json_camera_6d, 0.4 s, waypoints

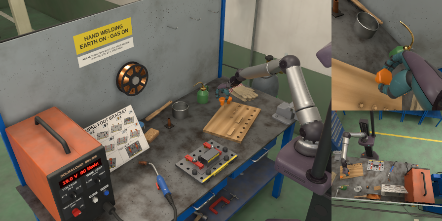R 364 -73 2185, 5 82 57, -76 -34 55, 34, tips 15 22 124, 24 71 125, 6 71 125, -11 42 56, -22 42 51. Base. Camera 1332, -5 -82 -57
{"arm": {"position": [0.364, -0.073, 2.185], "rotation": [-0.646, 0.459, -0.611, -0.762, -0.337, 0.552], "gripper": 0.034, "thumb": [0.015, 0.022, 0.124], "index": [0.024, 0.071, 0.125], "middle": [0.006, 0.071, 0.125], "ring": [-0.011, 0.042, 0.056], "little": [-0.022, 0.042, 0.051]}, "base": [0.000, 0.000, 0.000]}

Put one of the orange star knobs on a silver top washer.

{"arm": {"position": [0.322, -0.019, 2.109], "rotation": [-0.219, 0.560, -0.799, -0.975, -0.090, 0.204], "gripper": 0.019, "thumb": [0.018, 0.057, 0.111], "index": [0.022, 0.052, 0.119], "middle": [0.006, 0.052, 0.118], "ring": [-0.010, 0.042, 0.056], "little": [-0.022, 0.042, 0.051]}, "base": [0.000, 0.000, 0.000]}
